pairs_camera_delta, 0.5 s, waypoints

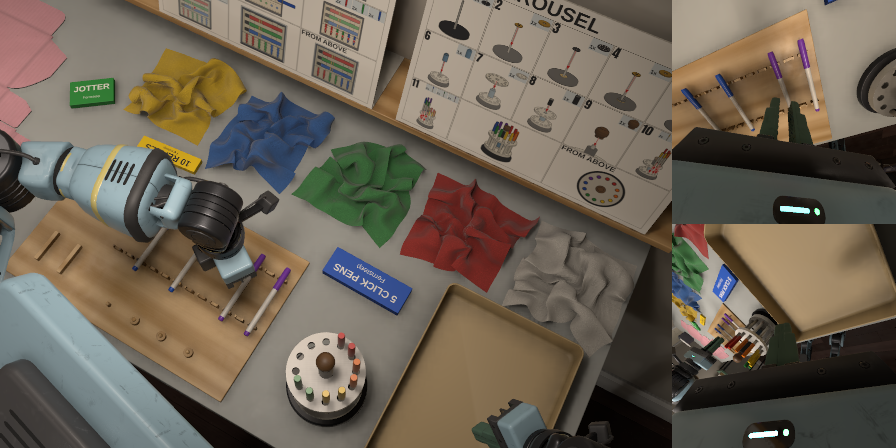R 201 284 962, -39 5 92, 44 89 14, 0. L -159 71 1130, 3 40 92, 45 81 -37, 14. Base. Camera 1163, 0 -42 -91

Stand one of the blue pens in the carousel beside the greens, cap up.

R: position x=+0 y=+0 z=+0 grip=+1 | L: position x=-37 y=-50 z=+60 rotation rx=-12.9 ry=-25.4 rz=-13.3 | base forward=+0 left=+0 turn_left=+0.0
